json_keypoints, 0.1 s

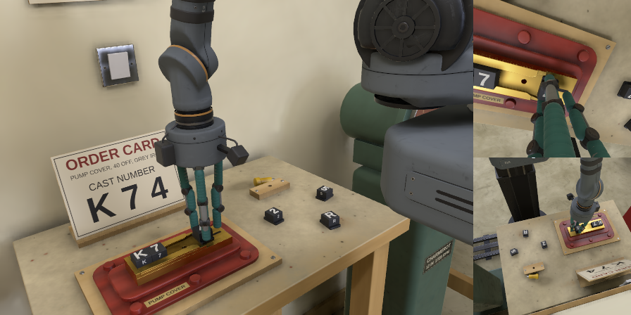R 462 231 931, 0 0 -100, 86 -50 0, 33. Base. Camera -86 520 1318, 77 -51 -38, -58 -82 -6
{"arm": {"points": [461.7, 231.7, 1050.6, 438.8, 244.7, 930.6, 484.6, 218.1, 930.6]}, "base": [0.0, 0.0, 0.000]}

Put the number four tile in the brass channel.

{"arm": {"points": [461.5, 236.0, 1048.6, 434.0, 251.5, 928.6, 488.9, 220.2, 928.6]}}
